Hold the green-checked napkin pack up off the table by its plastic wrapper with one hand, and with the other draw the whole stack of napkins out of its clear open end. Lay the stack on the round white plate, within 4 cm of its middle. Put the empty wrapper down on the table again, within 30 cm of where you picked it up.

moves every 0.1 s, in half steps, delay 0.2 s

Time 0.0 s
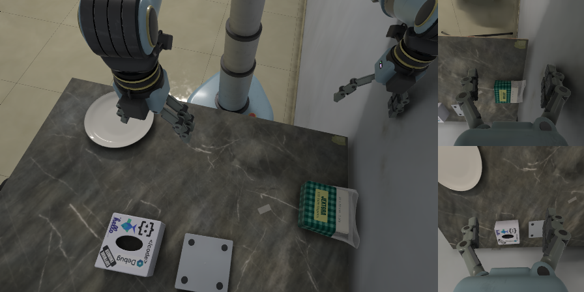C564 R473606311500600500598500478104e475552390 L589617335500600499598500478104e609586408

hold
R498502501499502498500 L499498498
R494508500496504495500 L498498492
R487518500490506488500 L492496481500498500500
R481528499486510481500 L490492472
R475532499482514476500 L487488464498496501500
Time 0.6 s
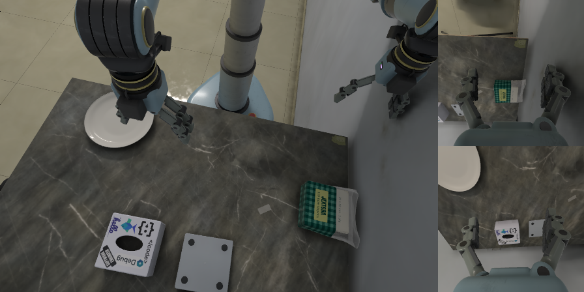C564 R472608310504600497597496476104e473554392 L589617333500600499598500479104e607586406

R473534500479516473500 L486488458
R470530503477516471500 L484488459498496501500
R468524503477516471500 L482486460
R465518508477516471500 L482484460498498501500
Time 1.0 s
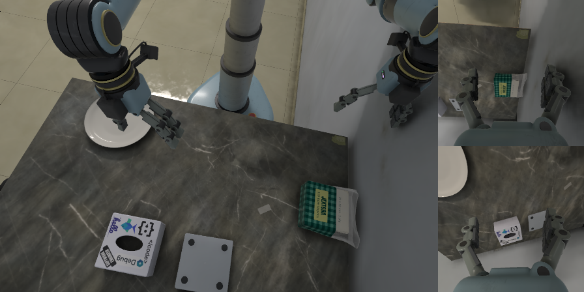C564 R467615310521596482591474468104e466565400 L586614325499600499598500481104e602584399

R465512510476516474500 L482484460
R465504517476516474500 L480484462
R464496521474516474500 L480482462498498501500
R464488525474516474500 L479480464
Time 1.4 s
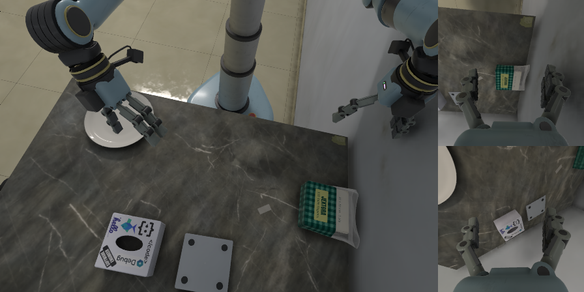C564 R459618312535586463580452464104e457575411 L582611316499600498598501482104e596580391

R465482531474514474500 L479478464
R469472536475512472500 L479478464500500500500
R475464543475510472500 L477478465
R481452549474510470500 L478476467
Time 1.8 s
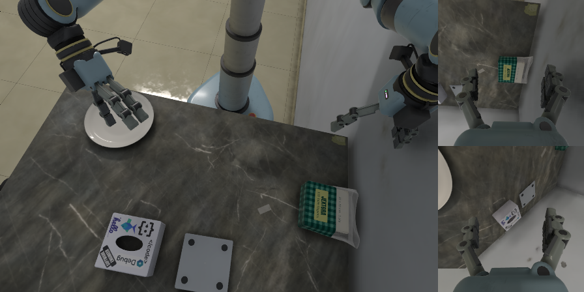C564 R452614318545569444565432468104e447583427 L577607309499600498598501483104e591575384

R488444558474508470500 L476474469
R497436566476504468500 L475474472498502501500
R505430572478502467500 L475474472
R514424577481500464500 L475472472499502498500
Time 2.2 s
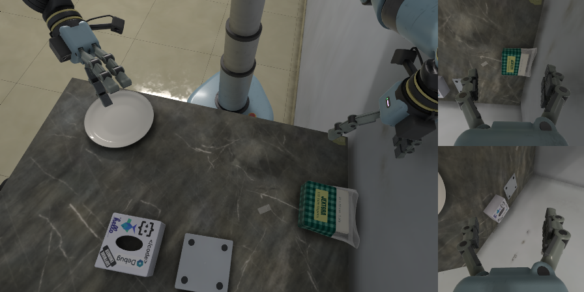C564 R450603330554548430547415478104e438587447 L572602302499600498598501482104e586569378

R524422581485498463500 L475470472499504498500
R527424577489496464500 L476472474
R529430571492494467500 L479474477499502498500
R527446557495494475500 L482478482
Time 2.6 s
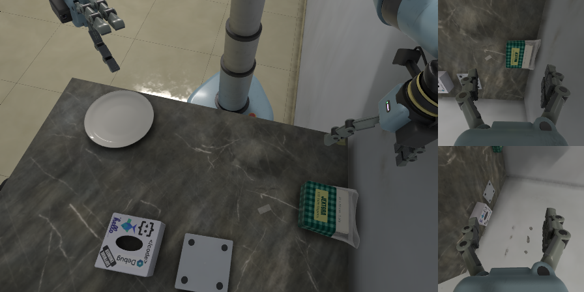C564 R454587346563525427524404488104e428584467 L567597296499600498598500480104e581562372

R520464538497496482500 L488484489
R510482520497496490500 L494492493498502501500
R504492507498498494500
hold
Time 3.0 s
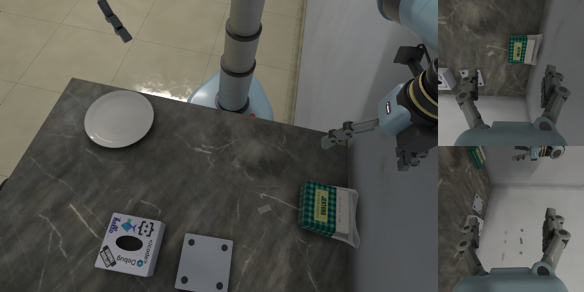C564 R458579355568515428511401491104e424581475 L564593293500600498598500479104e578559369

hold
R500500500
R500504500 L501504502
R500516500e499516498 L501516502e500516500
R500530500e498532499 L501530502e499532498
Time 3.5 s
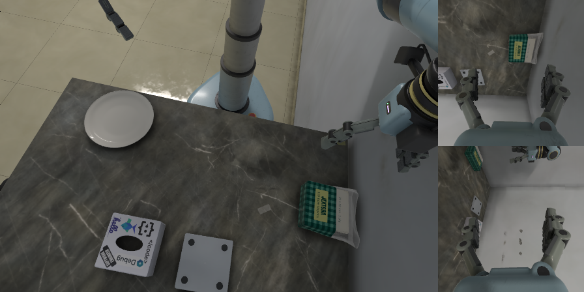C564 R458579355568513428510401491104e424581475 L564593293500600498598500479104e578559370

R500544500e498544501 L500544500e499544498
R500552500e502546501 L500552500e500548500
R501554502e504546501 L502554499e500548500
R501546502e500544500 L502546501e500546500
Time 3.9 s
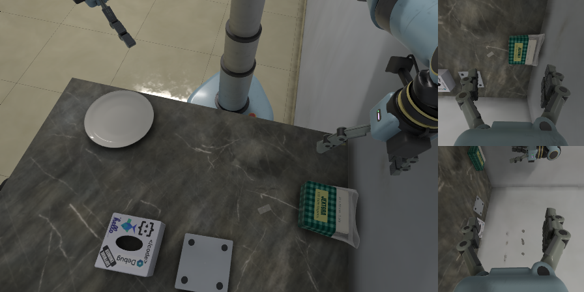C564 R458586355568514428510401491104e424589475 L564601293500600498598500479104e578567370

R500544500e498542499 L501542502e499544498
R500542500e498542499 L500542500e499544498
R500540500e496540499 L500542500e499544498
R501538502e496540499 L500538500e499544498
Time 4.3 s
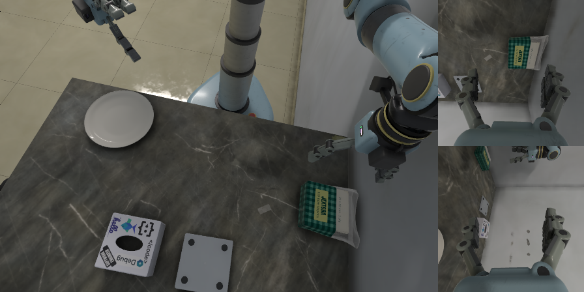C564 R458597355568514428510401491104e425598475 L564611293500600498598500479104e578577370

R501538502e496540499 L501538502e499544498
R501540502e496540499 L501540502e499544498
R500534500e494538500 L500534500e499542496
R500520500e489530499 L500520500e498534494
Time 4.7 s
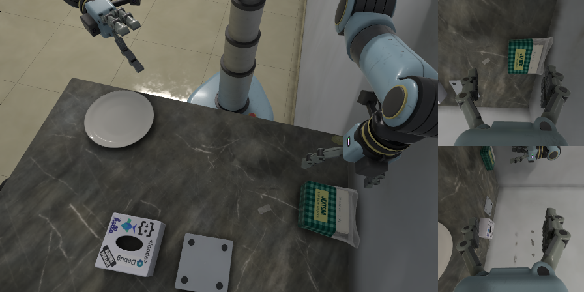C564 R458605355568514428510401491104e424607476 L564620293500600498598500479104e578586370

hold
hold
hold
hold
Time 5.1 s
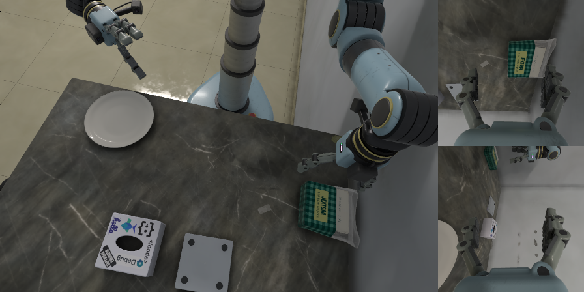C564 R458608355568514428510401491104e422610475 L564623293500600498598500479104e578591369

hold
L505512496500500500466
L510524491
L520546482
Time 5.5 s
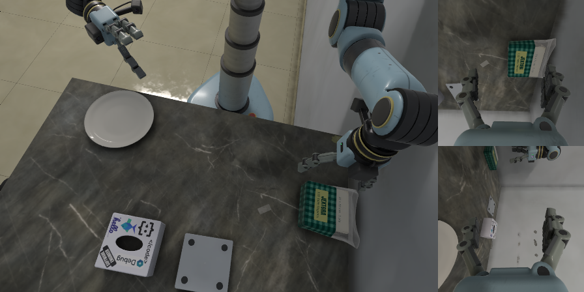C564 R458609355568513428510401491104e422610476 L564623293500600498598500479104e578591369

L526562474
L532576468500500500500
L532580466
L526570474
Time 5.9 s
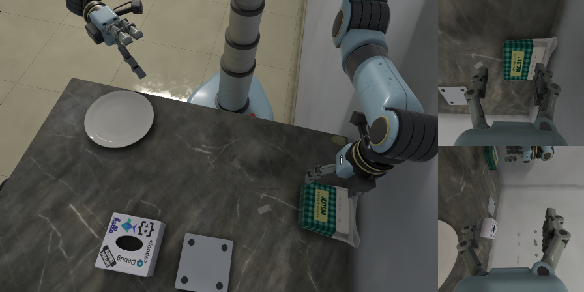C564 R458609355568514428510401491104e422610476 L568634289500600498598500479070e581588367

L516556485
L507540494
L501528498
L500518500
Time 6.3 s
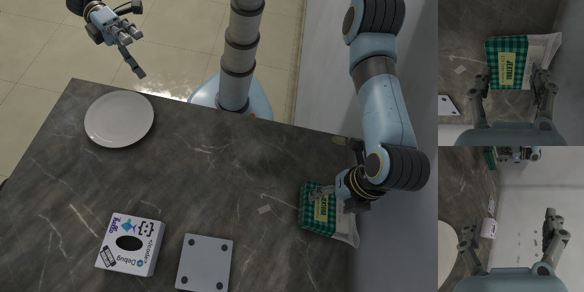C564 R458609355568514428510401491104e422610476 L573648284500600499598500478070e582583363

L500510500
L499508502
hold
hold
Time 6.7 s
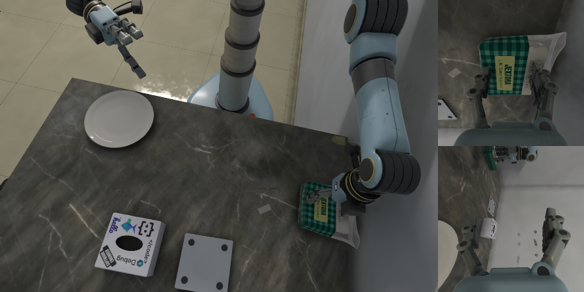C564 R458609355568513428510401491104e422610476 L573650284500600498598499478070e582583363

hold
hold
L501508502
L501512502501502502500
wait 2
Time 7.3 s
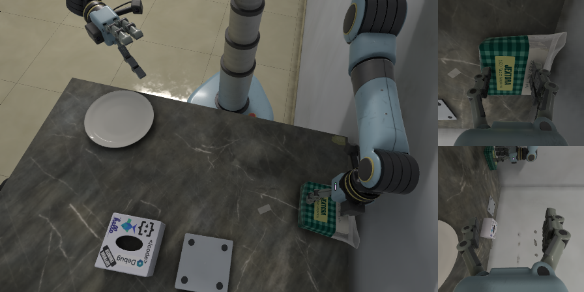C564 R458609355568513428510401491104e422610476 L573651284500600498598499478070e582583363

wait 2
L499508502502500501490
L499510502502500501490
L499510502501500502490
L499508504501502502490
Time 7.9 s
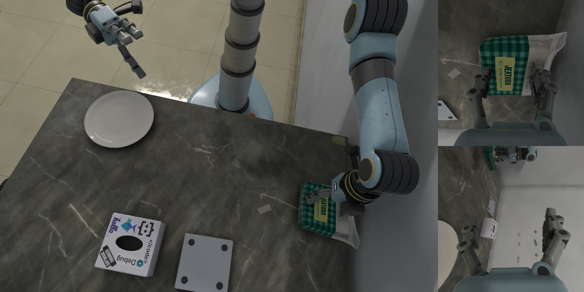C564 R458609355568513428510401491104e422610476 L573651283500600498597499478068e582582363

L499510504502502501490
L499512504502500501490
L499510504501500502490
L499510504501500502490
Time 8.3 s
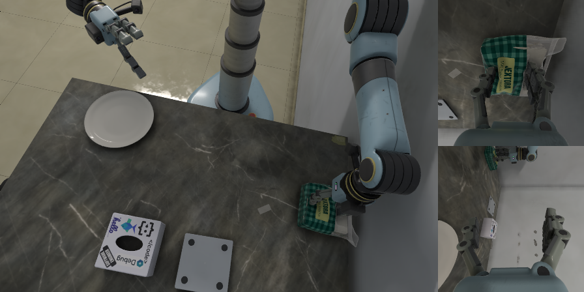C564 R458609355568513428510401491104e422610476 L573651283500600498597500477053e582582363

L501512504502500499490
hold
L501510504502500501496
hold
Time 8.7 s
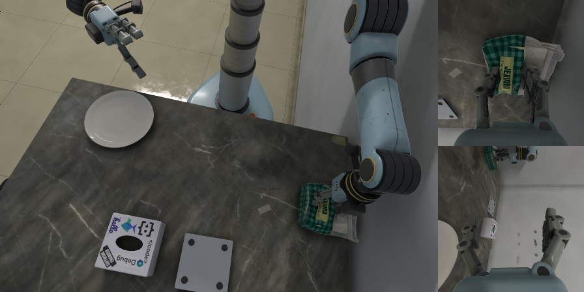C564 R458609355568513428510401491104e422610476 L573650283500600498597499477039e582582363

L501510504
L501510504500500500500
hold
L501510504
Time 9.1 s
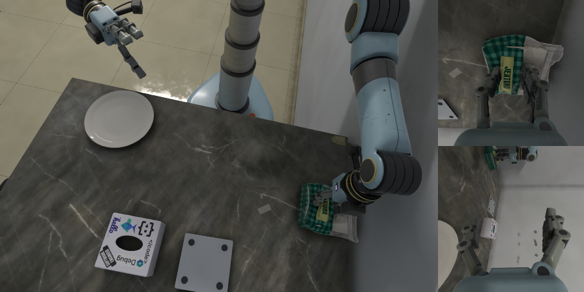C564 R458609355568513428510401491104e422610475 L573650283499600498597500477036e582582363

hold
L501510504502500499496
L501510504502500499490
hold
hold
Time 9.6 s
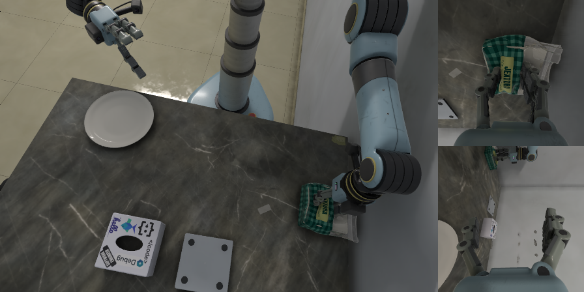C564 R458609355568513428510401491104e422610475 L573650284500600498597500477036e582582363

hold
hold
L501510502501500502505
L501510502501500502508
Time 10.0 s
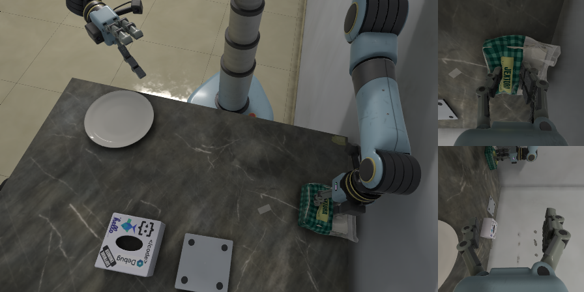C564 R458609355568513428510401491104e422610476 L573650284500600498597500477028e582582363

hold
L499510504502500499500
hold
hold
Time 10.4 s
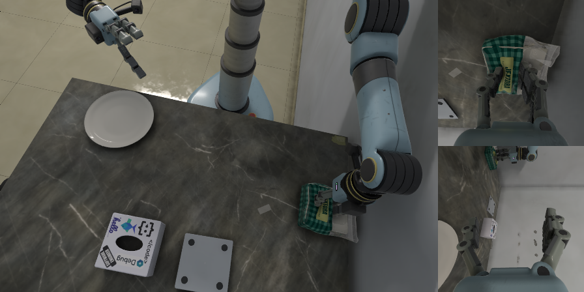C564 R458609355568513428510401491104e422610476 L573650283499600498597500478035e582582363

L501508504500500500490
L501510504500500500490
L501510504502500499490
L501510504502500501490
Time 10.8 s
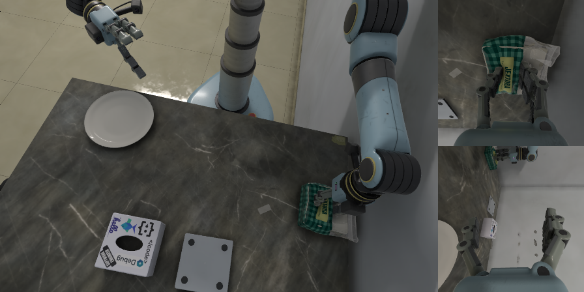C564 R458609355568513428510401491104e422610476 L573650284500600498597500478028e582583363

L501510502501500502490
L501510502500500500490
hold
L499510504502500499490
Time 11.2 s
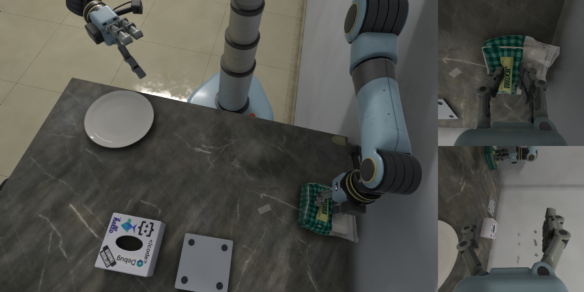C564 R458609355568513428510401491104e422610475 L573650283500600498597500478021e582582363

hold
L501508504501500502495
hold
L501510502
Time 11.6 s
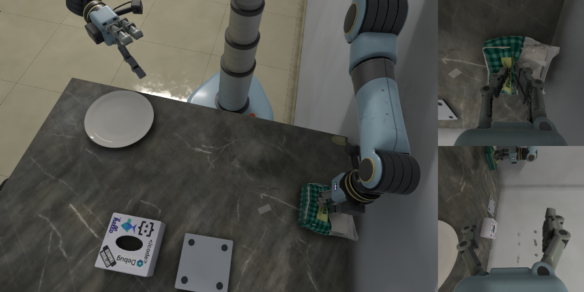C564 R458609355568513428510401491104e422610476 L573650284500600498597500478009e582583363

L501510502502500499500
hold
hold
hold
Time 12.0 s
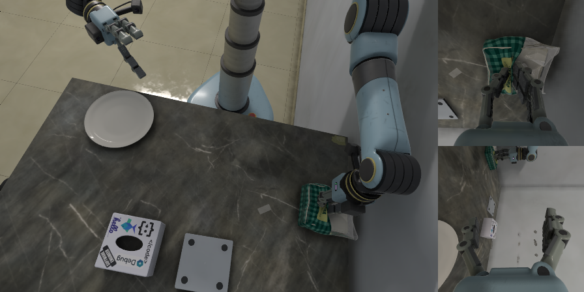C564 R458609355568513428510401491104e422610476 L573651283499600498597500478008e582582363

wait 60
L500500500500500500500
hold
hold
L501504502500500500495
hold
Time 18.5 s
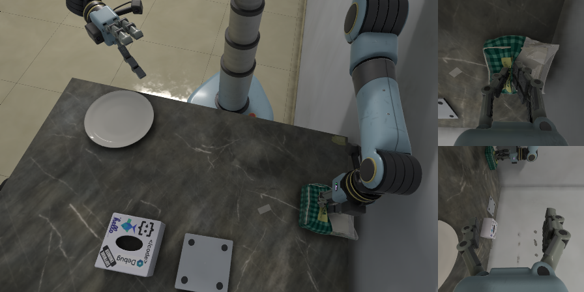C564 R458609355568513428510401491104e422610475 L573650283499600498597500478008e582582363

L500500500
hold
hold
hold
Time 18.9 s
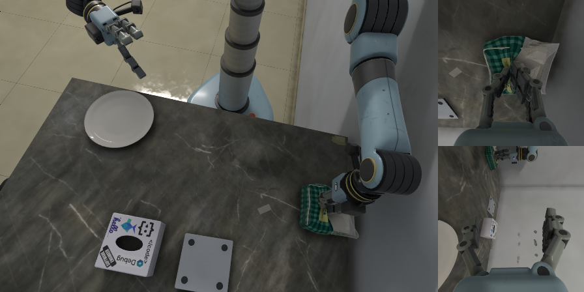C564 R458609355568513428510401491104e422610476 L573650283499600498597500478002e582582363

hold
L500500500
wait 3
L500500500500500500510
hold
hold
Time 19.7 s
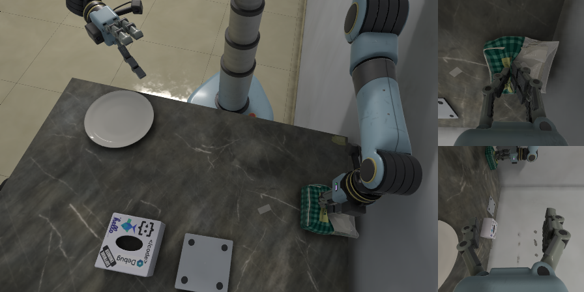C564 R458609355568514428510401491104e422610476 L573650283499600498597500478003e582582363

hold
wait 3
L501502502500500500494
L501502502500500500494
L501502502500500500494
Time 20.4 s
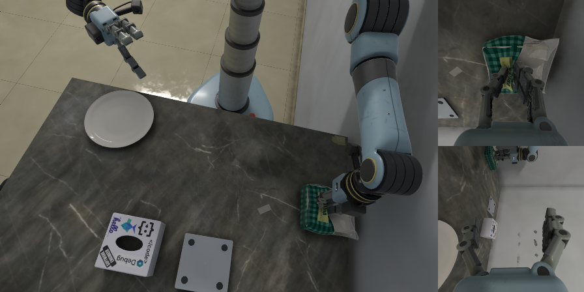C564 R458609355568513428510401491104e422610476 L572650283499600498597500478012e582582363

hold
hold
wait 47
L500500500500500500505
hold
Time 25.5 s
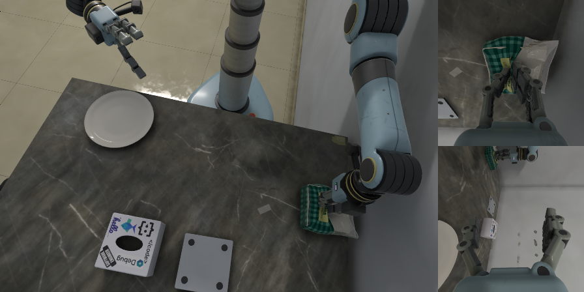C564 R458609355568513428510401491104e422610476 L573650283500600498597500478003e582582363

hold
hold
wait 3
L500502500500500500495
hold
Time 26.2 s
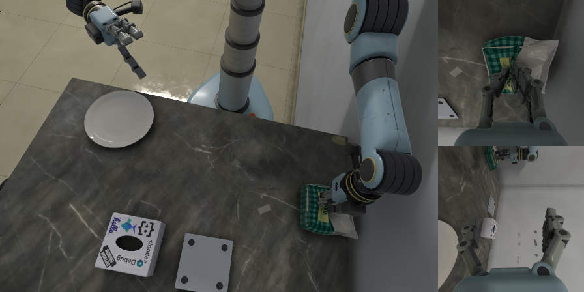C564 R458609355568513428510401491104e422610476 L572650283500600498597500478007e582582363

hold
hold
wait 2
R502500499500500500464 L502494506
L503482512
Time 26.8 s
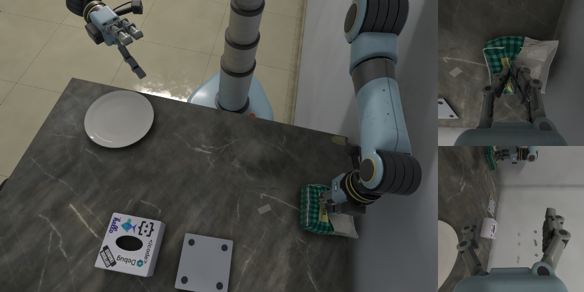C564 R458609355568513428510401491104e422610476 L572650283500600498597500478002e582582363

R501502498 L499454517502496501500
R503502497 L491428519503492503500
R503502497 L476438518506480505500
R503502497 L463466515508468506500
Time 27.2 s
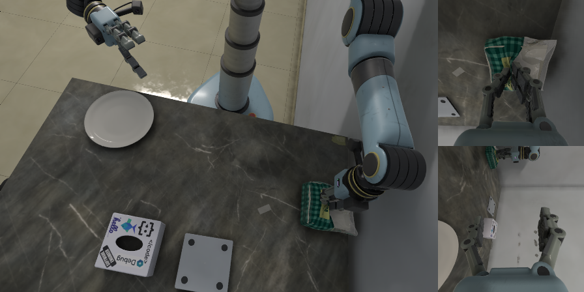C564 R458609355568514428510401491079e424611475 L572644286499600498598501480002e583587366

R505504496 L453486510509462508500
R505504496 L453490510506462507500
R505502496 L455492509506462507500
R503502497 L453492510509462508500
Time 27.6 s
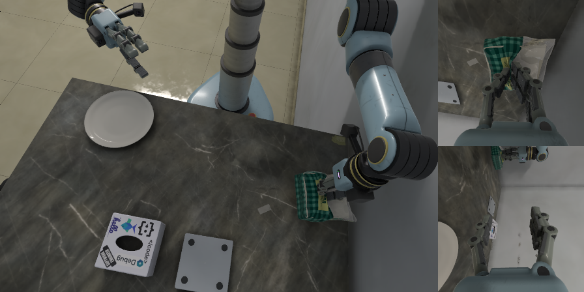C564 R459610354568514428510401491068e425612474 L565637288494600502600505502002e579586366

R503504497 L455490509509462508500
R505504496 L455490511510462505500
R505502496 L454490514510462505500
R505502496 L454490514510462505500
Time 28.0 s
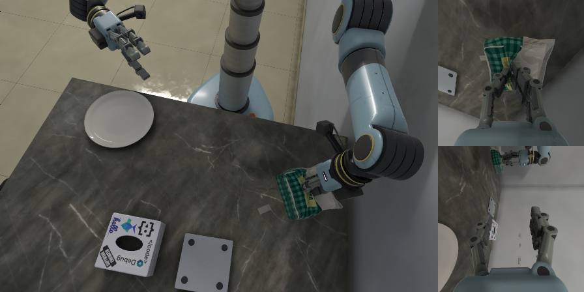C564 R460611353568514428510401491068e427614473 L555636290489599506595509530002e576585365

R503504497 L456488513512464505500
R503504497 L456488513512464505500
R505504496 L456486513513462502500
R505504496 L456488515513462502500
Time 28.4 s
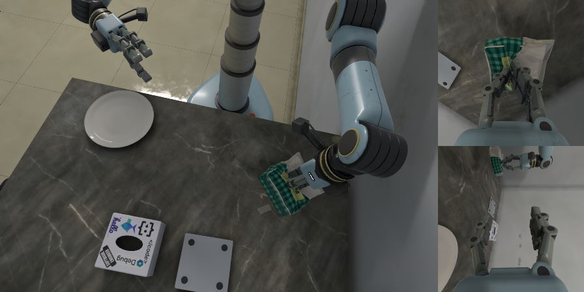C564 R461611352568513428510401491068e429615472 L546633293483598510583509555002e572584365

R505502496 L456486515513464502500
R503502497 L457488517515464502500
R505502496 L457486517515464502500
R505502494 L457484517515464500500
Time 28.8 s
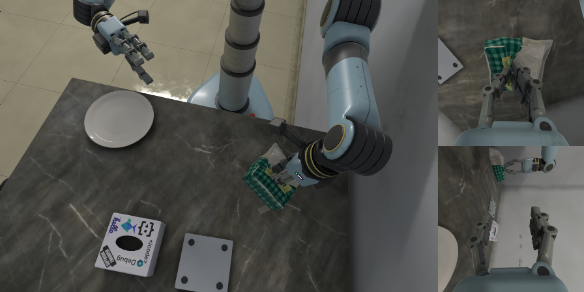C564 R462612351568513428510401491068e431616471 L536631296478597514565504576002e568582365

R505502494501500502500 L457484517516464499500
R503504497 L457484517516464499500
R503504497 L460486518516464499500
R503504497 L460484520518466497500
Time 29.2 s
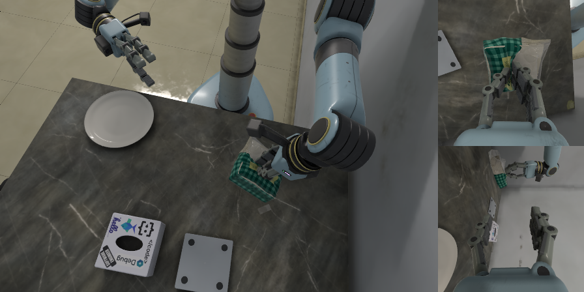C564 R463613350568514428511401491068e432617469 L527628300474595519543494590002e564580365

R505502496 L458482521518466497500
R505502496 L460482518518466497500
R505502496 L460484520518464497500
R505504496 L461482522519466494500
